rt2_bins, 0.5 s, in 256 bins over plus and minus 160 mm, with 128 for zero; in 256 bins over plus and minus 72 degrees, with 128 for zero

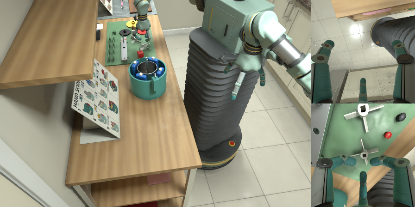R 310 -455 949, -1 0 -100, -93 35 1, 36, tips 0 -26 132, 22 13 132, -22 13 132. L 276 345 1189, 0 0 -100, 1 -100 0, 142, tips 0 82 147, 71 -41 147, -71 -41 147. Base. Camera 838 747 1780, -29 -59 -75, -88 47 -3

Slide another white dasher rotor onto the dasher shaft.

0 128 127 125 128 128 128 190 128 128 128 128 128 128 128 128 128 128 128 128 128 128 128 0 128 128 128 128 128 128 128 128 128 128 128 128
